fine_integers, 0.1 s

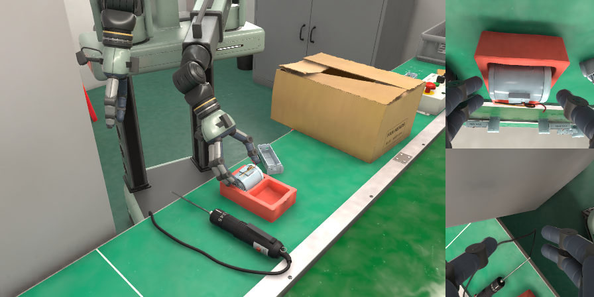R 519 -321 208, 20 -26 -94, -91 30 -27, 50, tips 0 -35 145, 12 32 147, -12 32 147. L 639 -67 66, 57 27 -77, -41 91 2, 83, tips 0 51 145, 12 -50 147, -12 -50 147. Camera 1266 -422 575, -76 37 -53, 44 90 -1
51940,-32113,20819,-17777,25234,-5204,4989,0,-3450,14545,1151,3249,14661,-1152,3249,14661,63869,-6685,6610,-5049,24135,2049,8343,0,5085,14529,1151,-4968,14672,-1152,-4968,14672

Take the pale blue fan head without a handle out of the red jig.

51935,-32111,20819,-17778,25233,-5204,5001,0,-3446,14551,1152,3286,14666,-1151,3286,14666,64078,-6613,6368,-5042,24130,2035,8384,0,5124,14589,1152,-5004,14670,-1151,-5004,14670
